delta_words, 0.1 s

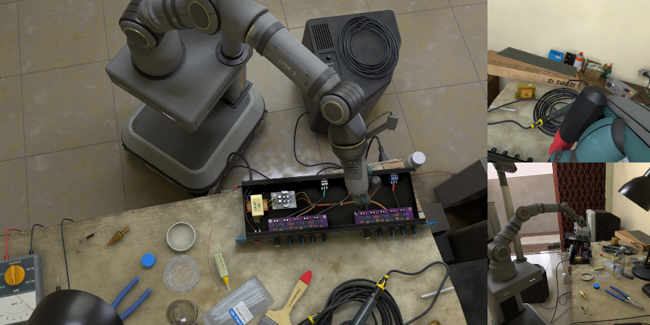R 251 893 221, 45 89 -8, -17 0 -99, 6, tips 12 26 105, 13 53 105, 6 37 63. Camera 1806, 0 95 30, 100 0 0

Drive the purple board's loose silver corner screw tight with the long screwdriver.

R right 0 open 2t503497500i499504500
